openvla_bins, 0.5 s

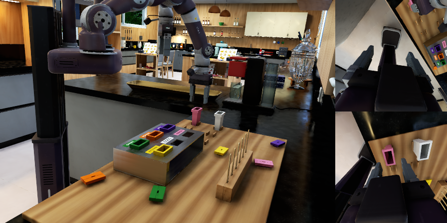R 143 -54 1229, -6 96 26, 88 17 -44, 56. L -16 -272 1232, -6 96 27, 21 27 -94, 94. Base. Camera 404, 6 -96 -27

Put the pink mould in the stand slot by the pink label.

128 132 130 128 128 128 152 128 128 128 128 128 128 255 128 128 128
